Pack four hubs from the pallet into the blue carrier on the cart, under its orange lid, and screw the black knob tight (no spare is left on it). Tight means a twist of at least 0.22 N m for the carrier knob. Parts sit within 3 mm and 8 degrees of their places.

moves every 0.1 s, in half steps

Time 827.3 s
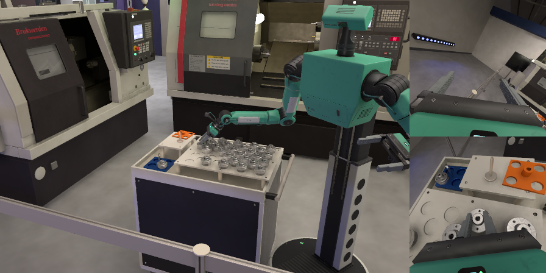C524 R493723742431572498497500600026e623685753 L624625493401508486485469594110e738674547

R502500502500500500474
hold
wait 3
R500476502
R498450500
R485424497
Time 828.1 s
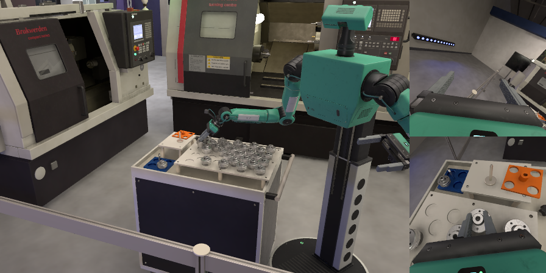C524 R492718742431573498497500600026e622684754 L624625493401508486485469594110e738674547

R472418489500498500500
R442442474500496500500
R416476462500494500500
R405494456498494500500
R405496456498494502500
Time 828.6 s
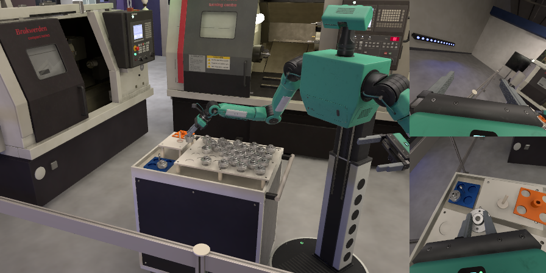C524 R472707733432573494492501600026e602683754 L624625493401508486485469594110e738674547

R407494456500494502500
R409494455500494502500
R409500455500494502500
R411510457500494500500
R431532468500496500500
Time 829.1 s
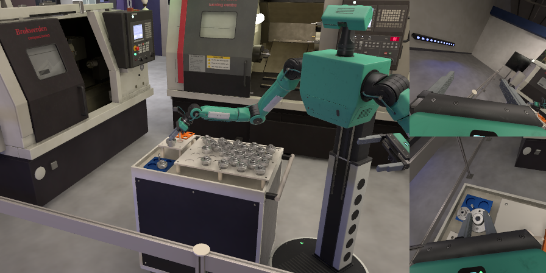C524 R446709721432573491487500599026e576679745 L624625493401508486485469594110e738674547

R457558477
R482576489
R497578496
R506566499
R506548499e502512479
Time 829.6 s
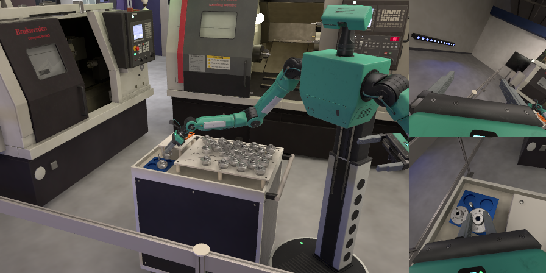C524 R442728719432573491487500599026e571681737 L624625493401508486485469594110e738674547

R504524499
R504508499
hold
hold
hold
R502504500
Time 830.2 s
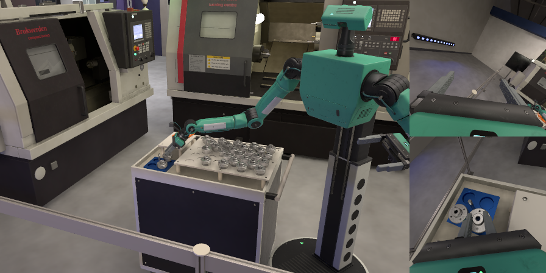C524 R442730719432573491487500599026e572682735 L624625493401508486485469594110e738674547

R502512498
R502516498
R502518500
R502518500
R502516500
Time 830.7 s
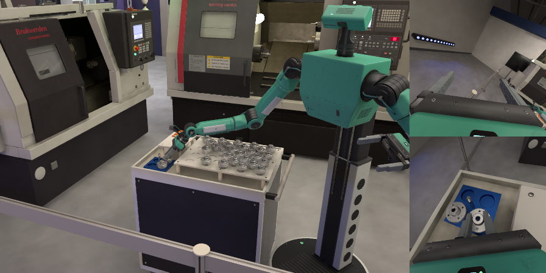C524 R442736719432573491487500599026e571682734 L624625493401508486485469594110e738674547

R502508500
R504504501
hold
hold
R504506501500498500512
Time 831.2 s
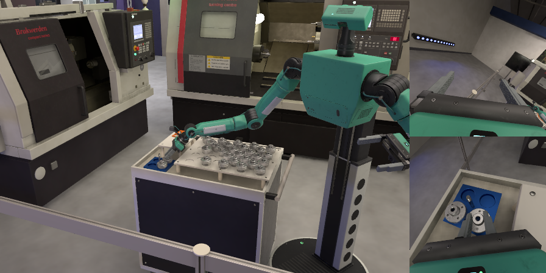C524 R442736719432572491487500599026e571682733 L624625493401508486485469594110e738674547

hold
hold
hold
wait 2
R506484501
R513460502
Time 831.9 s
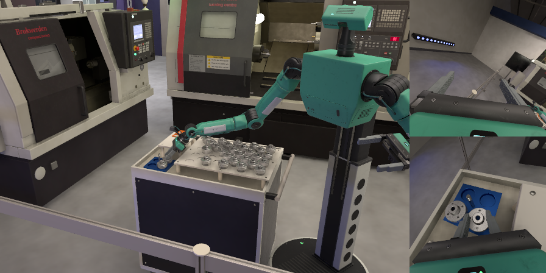C524 R443735718432572490486500599038e572682734 L624625493401508486485469594110e738674547

R521428504
R534416506500500500518
R557424510e545504537
R577446513500500498500
R592470514
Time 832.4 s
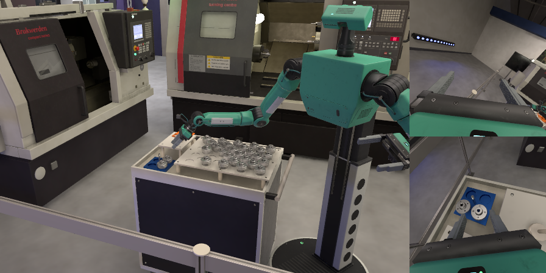C524 R453718720432573490486500599056e583683744 L624625493401508486485469594110e738674547

R598486515
R602494514
R602494514
R602496514
R602496516
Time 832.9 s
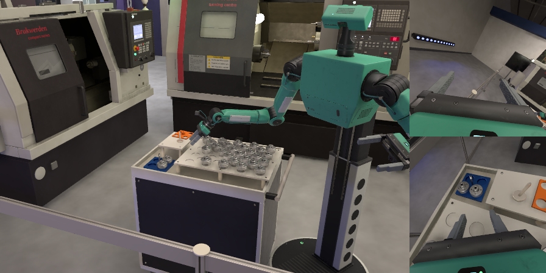C524 R482714724432573490486500599056e608684753 L624625493401508486485469594110e738674547

R601496516500500498500
R594494516
R573496511
R550498507
R525500506
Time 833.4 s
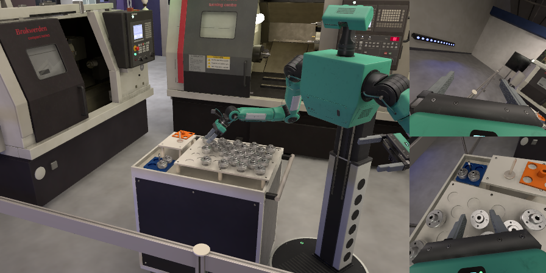C524 R503713727433573490486500599056e630682756 L624625493401508486485469594110e738674547

R509500503
hold
hold
hold
R496512501
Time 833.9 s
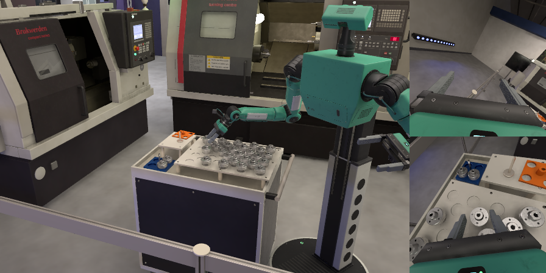C524 R505713727433573490486500599056e631681757 L624625493401508486485469594110e738674547

R490524500
R486532499
R486534499
R489528498
R494520499
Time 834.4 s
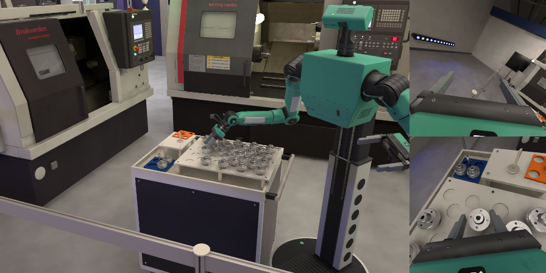C524 R501721727433573490486500599056e628684754 L624625493401508486485469594110e738674547

R498512500
hold
hold
R500498502500500500460
R500498502500500500460
